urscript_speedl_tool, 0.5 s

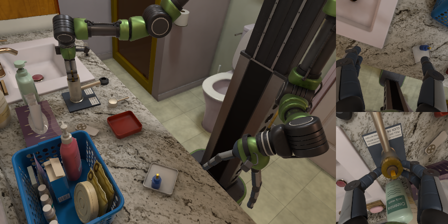R -339 631 874, 5 99 -10, 37 -11 -92, 37, tips 0 -28 144, 12 27 146, -12 25 146. L 240 561 353, -27 94 -21, -78 -9 62, 126, tips 0 75 145, 12 -74 147, -12 -74 147. Base. Camera 776, 9 67 74, 99 -13 0

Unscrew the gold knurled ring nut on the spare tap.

speedl(in_tool([-0.003, 0.002, -0.002, 0.00, 0.19, -1.88]), a=5) # right
rq_move(210) # right
set_thumb([0.000, 0.000, 0.000]) # right
set_index([0.000, 0.000, 0.000]) # right
set_middle([0.000, 0.000, 0.000]) # right
speedl(in_tool([0.000, 0.000, 0.000, 0.00, 0.00, 0.00]), a=5) # left
rq_move(0) # left
set_thumb([0.000, 0.000, 0.000]) # left
set_index([0.000, 0.000, 0.000]) # left
set_middle([0.000, 0.000, 0.000]) # left
set_base([0.000, 0.000, 0.000])
